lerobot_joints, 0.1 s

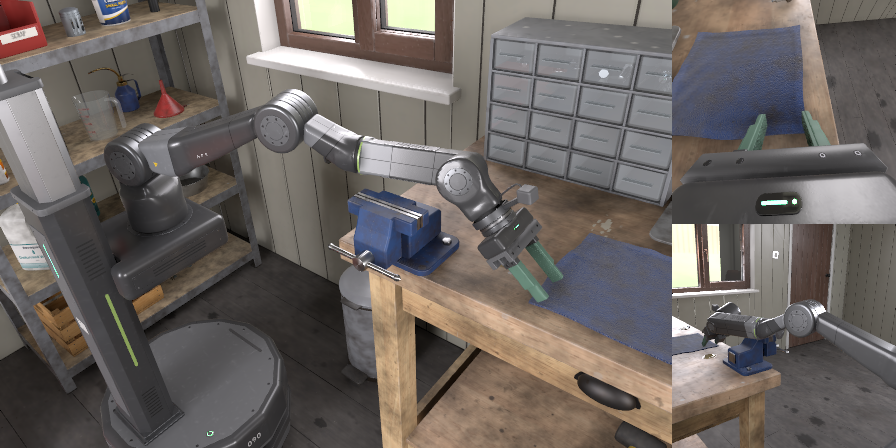R joints 71 81 12 -18 43 -155, 257 -918 904, 2 -72 -69, -100 -3 0, 50. Torso joints 408. Camera -449 -1166 1506, 58 60 -55, 67 -74 -10
{"j1.pos": 71.2, "j2.pos": 80.7, "j3.pos": 12.0, "j4.pos": -17.9, "j5.pos": 43.3, "j6.pos": -154.9, "grip.pos": 46, "t1.pos": 408.4}

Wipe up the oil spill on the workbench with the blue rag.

{"j1.pos": 71.3, "j2.pos": 82.0, "j3.pos": 10.5, "j4.pos": -17.8, "j5.pos": 43.5, "j6.pos": -155.2, "grip.pos": 46, "t1.pos": 408.5}
